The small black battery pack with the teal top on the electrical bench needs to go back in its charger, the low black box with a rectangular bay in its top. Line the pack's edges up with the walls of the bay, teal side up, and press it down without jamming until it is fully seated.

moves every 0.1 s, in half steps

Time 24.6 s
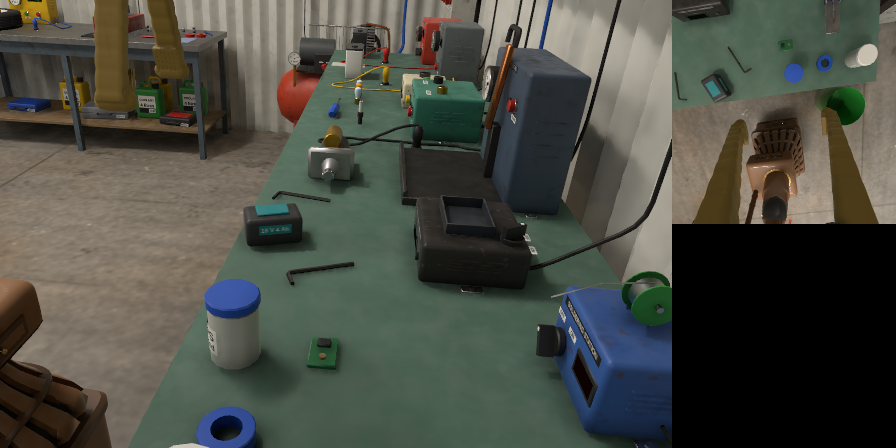C527 R445540406500600500492500400140

R500500500500500500461
R507504516500498500500
R516514538500496500500
R526524564500494500500
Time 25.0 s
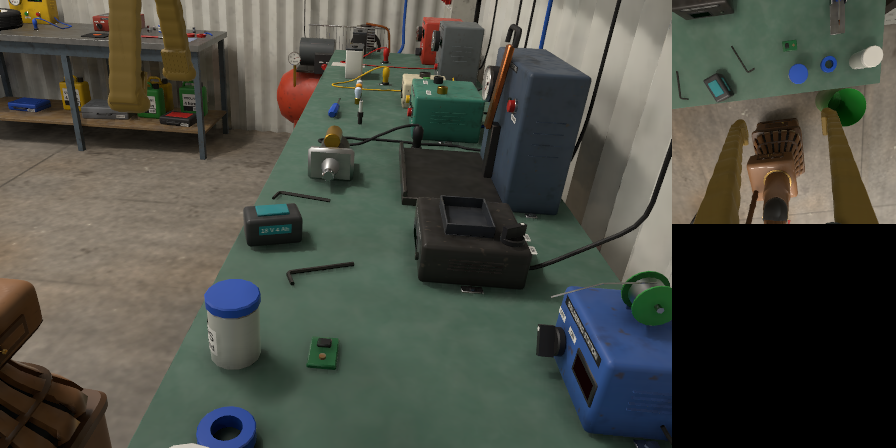C527 R448542412499600499494499400140

R534532582501492498500
R538538590501490498500
R537540592503490499500
R537544592503490499500
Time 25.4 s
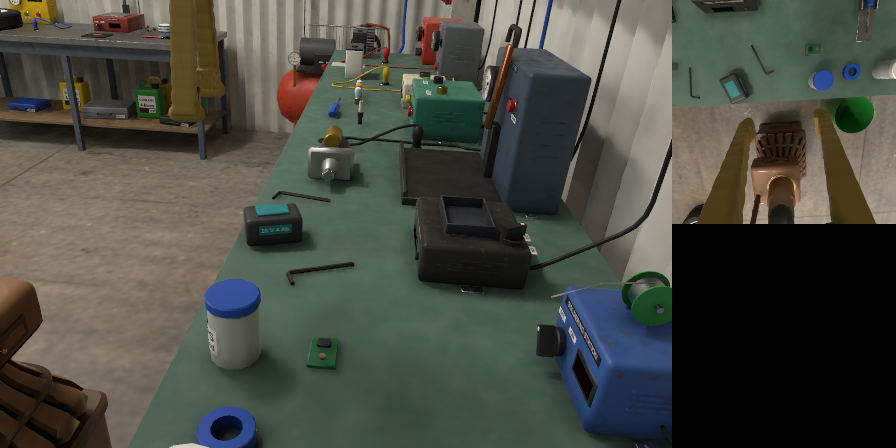C527 R455550432499600498501498400108

R537546592503490499500
R537550589504490498500
R536554586504490498500
R535558583504490498500
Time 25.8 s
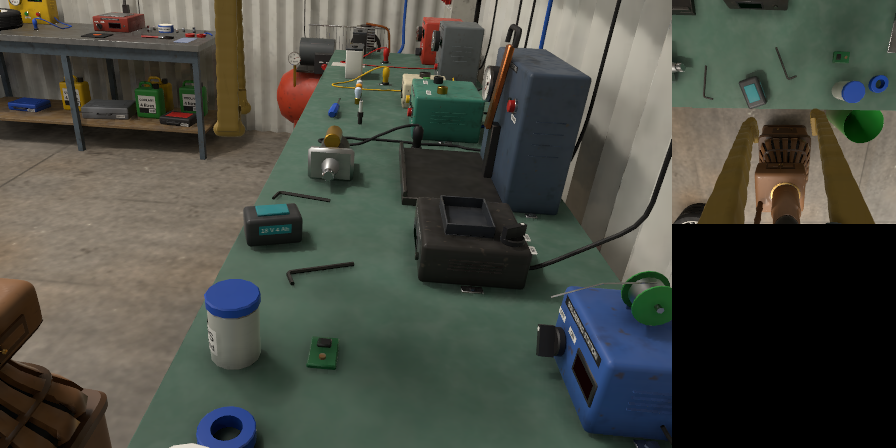C527 R463562451499600498509498400101

R535562580503490499500
R532568577503490499500
R531576571504488498500
R526582564504488498500
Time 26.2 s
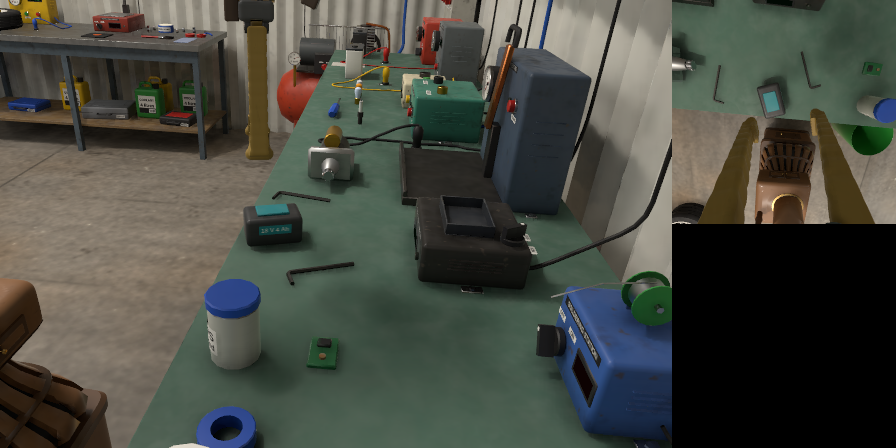C527 R470577467499600499517499401101

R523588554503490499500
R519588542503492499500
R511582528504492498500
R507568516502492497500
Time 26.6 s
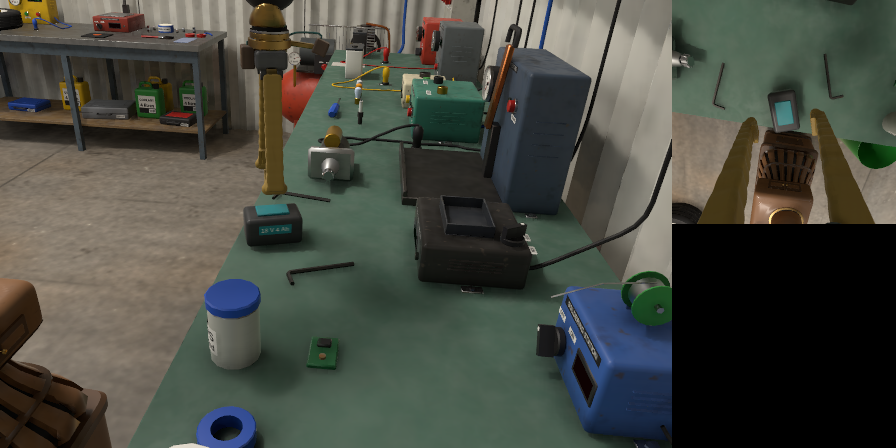C527 R473596476499600499523500403101

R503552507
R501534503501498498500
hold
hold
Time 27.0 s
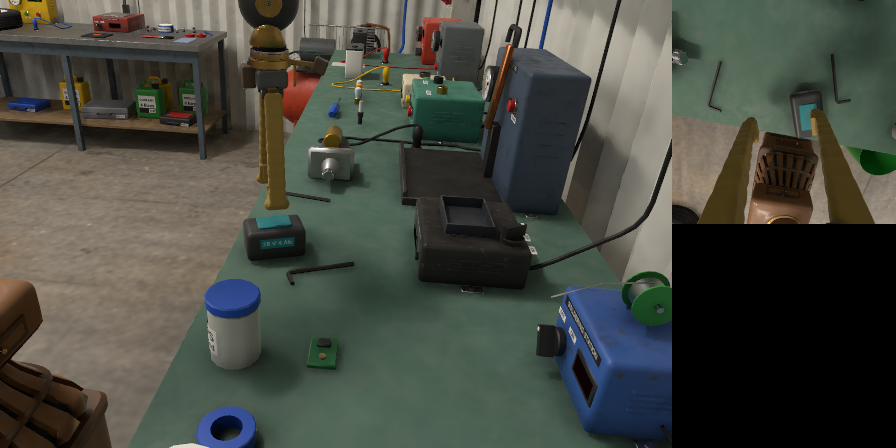C527 R473602476500600500525500403101

hold
hold
R505500473502498501500
R509502444502496501500
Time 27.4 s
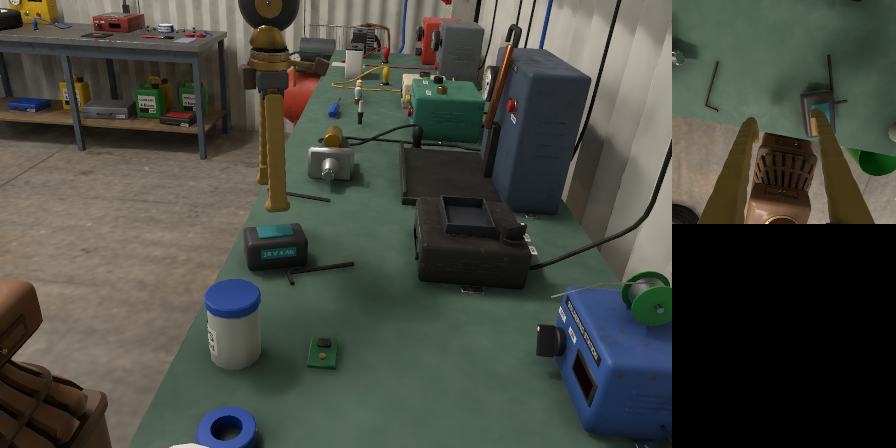C527 R474602472500600500526500403101

R510518431500496500500
R512534432498496499500
R508548458
R502550485
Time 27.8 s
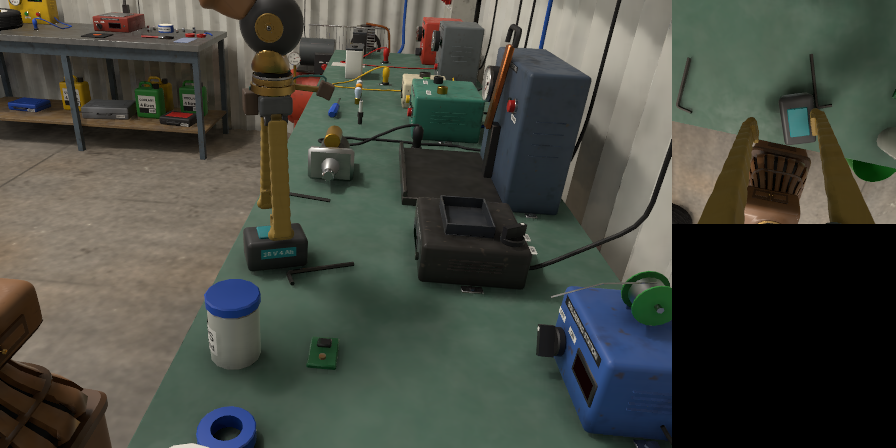C527 R476609461500600501528501404101

R499542497
R500504500502500501500
hold
hold
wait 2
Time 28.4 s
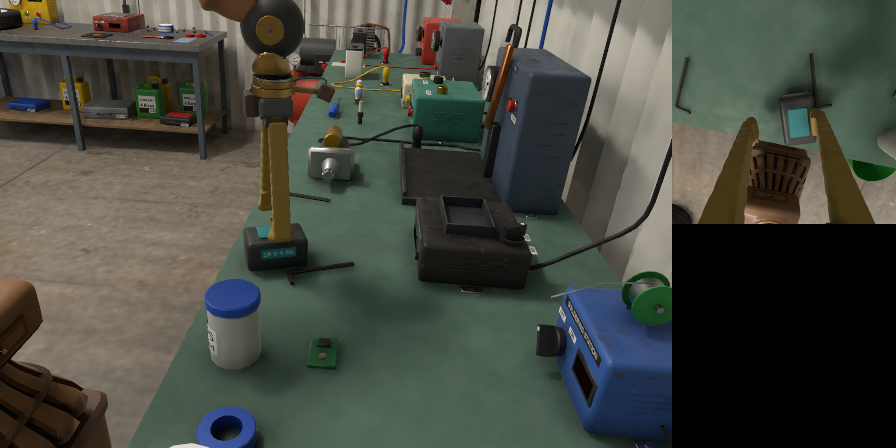C527 R476609461500600501528501404101

R503492488
R503488476498500499500
R503494469
R503506469
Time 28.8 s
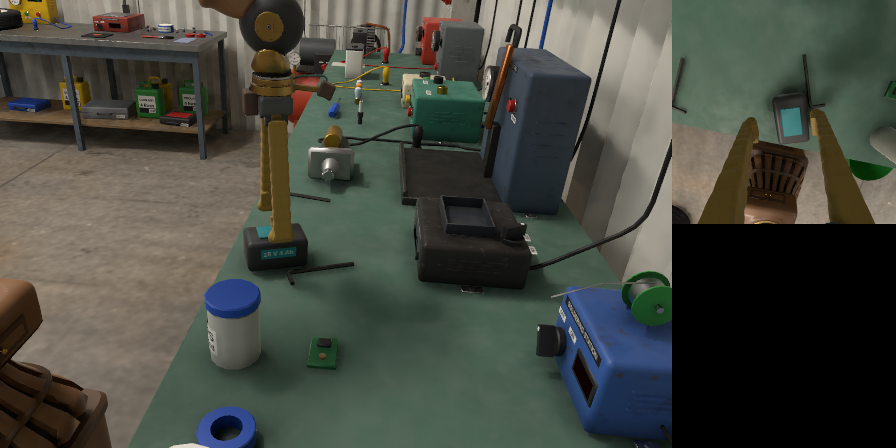C527 R477608457500600500528500404101

R503522480
R501532494500500500500
R501532498
R500522500
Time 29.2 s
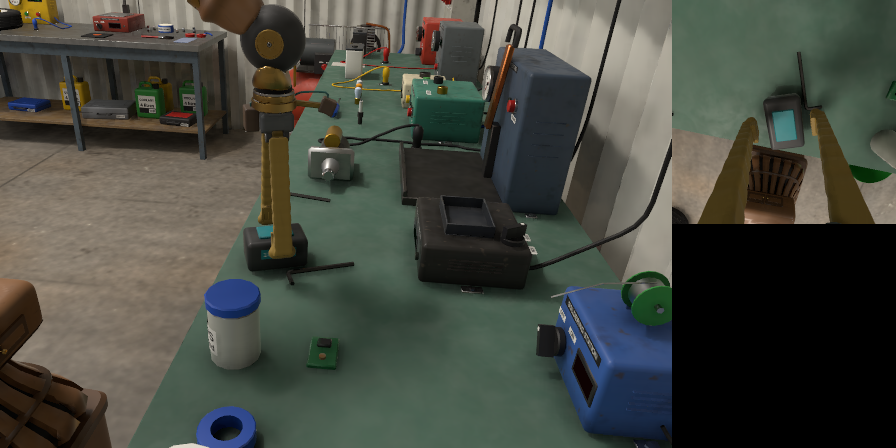C527 R477614454500600500528500404101

R500512500
hold
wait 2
R500498500500500500460
R500498500500500500460
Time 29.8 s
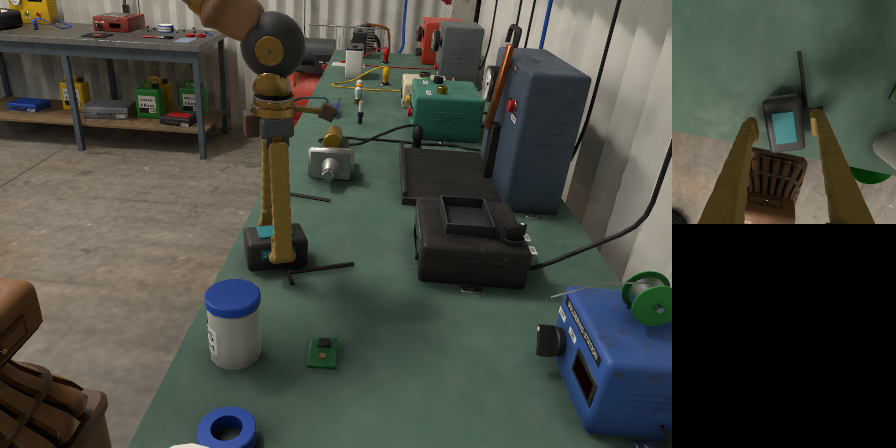C527 R477615454500600500528500404101

R498500499500500500460
hold
R500500500500500500461
hold
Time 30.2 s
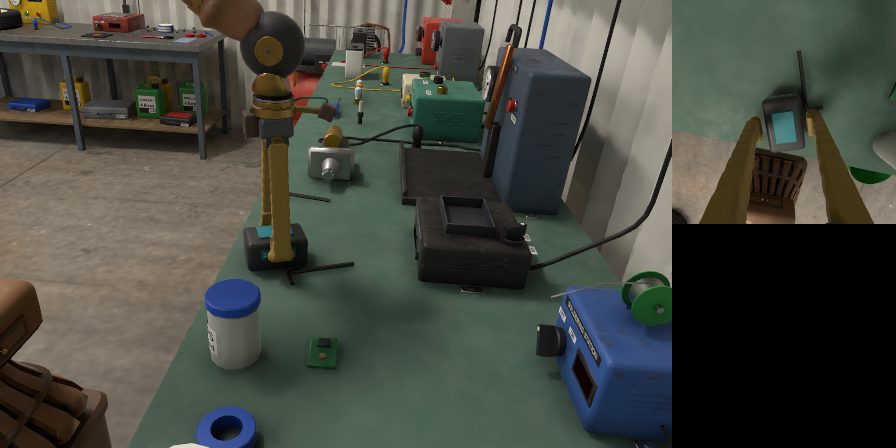C527 R477615454500600500528500404082

hold
hold
hold
hold
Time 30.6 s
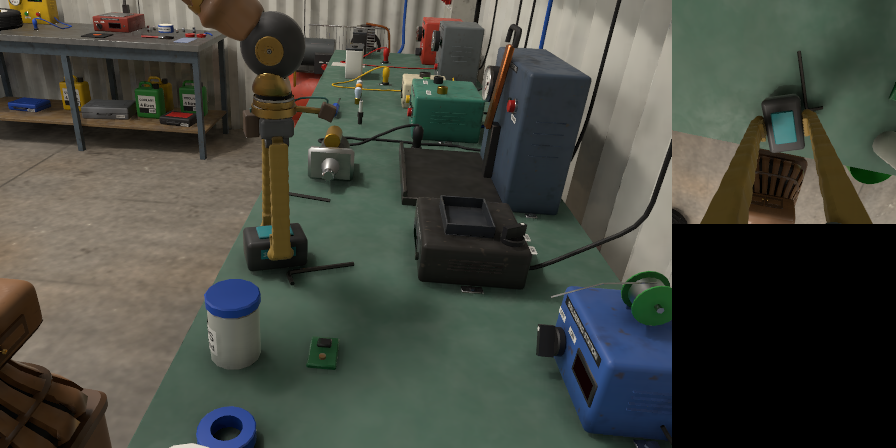C527 R477615454500600500528500404070

hold
hold
R502486501
R506462501
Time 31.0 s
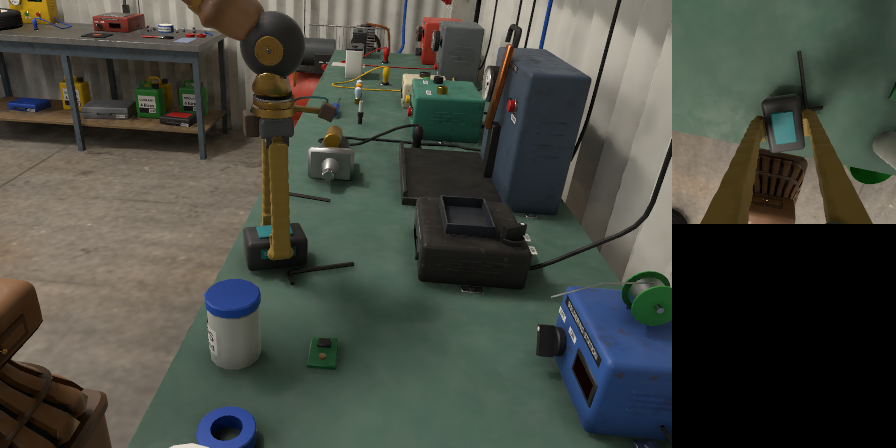C527 R477615454500600500528500404070

R522440502500490500500
R546430505500476500500
R564436507500468500500
R576446507501464498500
